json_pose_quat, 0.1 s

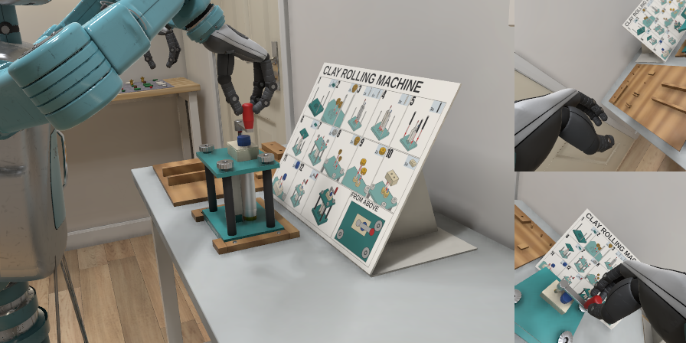R 491 -299 233, 0 0 -100, 100 0 0, 12, tips 15 31 124, 24 57 125, 6 59 125. L 447 301 264, 0 0 -100, -97 26 0, 27, tips 15 -26 124, 24 -68 125, 7 -68 125. Base. Camera 226 -1162 393, 29 91 -29, 94 -32 -8
{"right": {"position": [0.491, -0.299, 0.233], "rotation": [0.002, 0.707, 0.708, 0.000], "gripper": 0.012, "thumb": [0.015, 0.031, 0.124], "index": [0.024, 0.057, 0.125], "middle": [0.006, 0.059, 0.125]}, "left": {"position": [0.447, 0.301, 0.264], "rotation": [0.000, -0.607, 0.794, -0.002], "gripper": 0.027, "thumb": [0.015, -0.026, 0.124], "index": [0.024, -0.068, 0.125], "middle": [0.007, -0.068, 0.125]}, "base": [0.000, 0.000, 0.000]}

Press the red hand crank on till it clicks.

{"right": {"position": [0.493, -0.299, 0.232], "rotation": [0.002, 0.707, 0.707, 0.001], "gripper": 0.000, "thumb": [0.016, 0.036, 0.123], "index": [0.024, 0.054, 0.124], "middle": [0.007, 0.057, 0.124]}, "left": {"gripper": 0.028, "thumb": [0.014, -0.025, 0.124], "middle": [0.007, -0.069, 0.125]}}
